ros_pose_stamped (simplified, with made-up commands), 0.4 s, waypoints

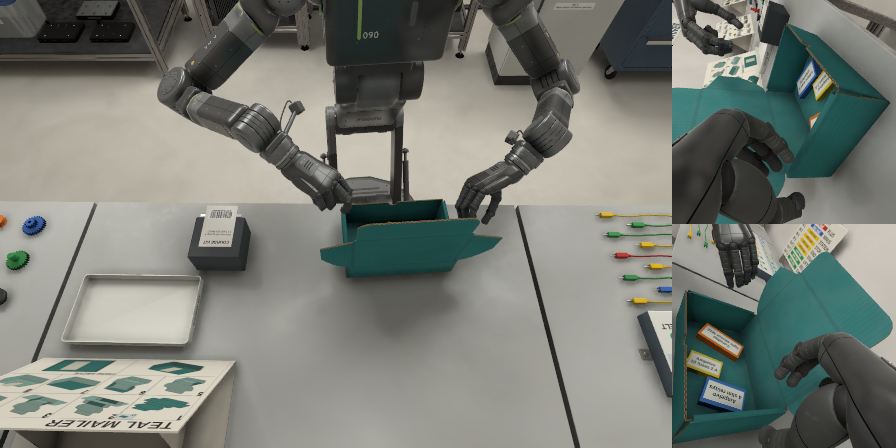R 406 -153 1028, 15 23 -96, 53 80 27, 48, tips 15 15 124, 24 78 125, 6 78 125, -10 40 66, -21 39 60. L 436 168 967, 57 -12 -81, 5 99 -11, 30, tips 15 -24 124, 21 -69 125, 4 -69 126, -12 -69 122, -28 -71 109. Base. Camera 887 -168 1740, -51 2 -86, 7 100 -2
right_pose: {position: {x: 0.4061, y: -0.1529, z: 1.0276}, orientation: {x: 0.286, y: 0.949, z: 0.131, w: 0.038}}
right_gripper: {position: 0.0479}
right_thumb: {thumb_x: 0.0152, thumb_y: 0.0151, thumb_z: 0.1244}
right_index: {index_x: 0.0239, index_y: 0.0778, index_z: 0.1254}
right_middle: {middle_x: 0.0063, middle_y: 0.0782, middle_z: 0.1252}
right_ring: {ring_x: -0.0096, ring_y: 0.0401, ring_z: 0.0657}
right_little: {little_x: -0.0215, little_y: 0.0393, little_z: 0.0596}
left_pose: {position: {x: 0.4360, y: 0.1677, z: 0.9672}, orientation: {x: 0.008, y: 0.952, z: -0.060, w: 0.301}}
left_gripper: {position: 0.0297}
left_thumb: {thumb_x: 0.0146, thumb_y: -0.0243, thumb_z: 0.1242}
left_index: {index_x: 0.0213, index_y: -0.0692, index_z: 0.1249}
left_middle: {middle_x: 0.0040, middle_y: -0.0688, middle_z: 0.1256}
left_ring: {ring_x: -0.0124, ring_y: -0.0691, ring_z: 0.1216}
left_little: {little_x: -0.0276, little_y: -0.0711, little_z: 0.1089}
base: {forward: 0.0000, left: 0.0000, turn_left: 0.000}

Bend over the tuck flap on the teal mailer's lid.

right_pose: {position: {x: 0.4159, y: -0.1929, z: 1.0382}, orientation: {x: 0.261, y: 0.949, z: 0.167, w: 0.047}}
right_gripper: {position: 0.0477}
right_thumb: {thumb_x: 0.0150, thumb_y: 0.0158, thumb_z: 0.1244}
right_index: {index_x: 0.0239, index_y: 0.0777, index_z: 0.1254}
right_middle: {middle_x: 0.0063, middle_y: 0.0786, middle_z: 0.1252}
right_ring: {ring_x: -0.0097, ring_y: 0.0401, ring_z: 0.0658}
right_little: {little_x: -0.0213, little_y: 0.0394, little_z: 0.0596}
left_pose: {position: {x: 0.4430, y: 0.1163, z: 0.9404}, orientation: {x: 0.025, y: 0.947, z: -0.065, w: 0.315}}
left_gripper: {position: 0.0291}
left_thumb: {thumb_x: 0.0147, thumb_y: -0.0244, thumb_z: 0.1242}
left_index: {index_x: 0.0212, index_y: -0.0685, index_z: 0.1247}
left_ring: {ring_x: -0.0124, ring_y: -0.0692, ring_z: 0.1216}
left_little: {little_x: -0.0277, little_y: -0.0710, little_z: 0.1089}
base: {forward: 0.0000, left: -0.0001, turn_left: 0.000}
